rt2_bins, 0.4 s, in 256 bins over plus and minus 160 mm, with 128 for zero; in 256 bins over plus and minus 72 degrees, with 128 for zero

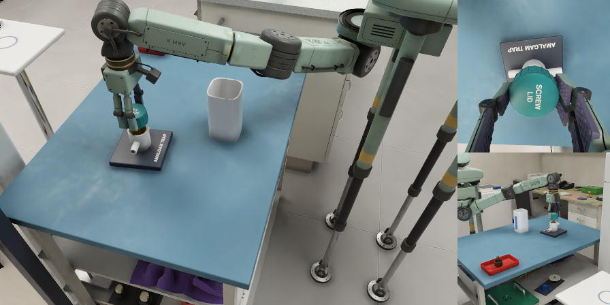R 676 476 130, 0 0 -100, -15 99 0, 59. Base. Camera 183 1042 748, 27 -63 -73, -92 -39 0

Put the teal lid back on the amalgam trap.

0 128 128 111 128 128 129 149 128 128 128
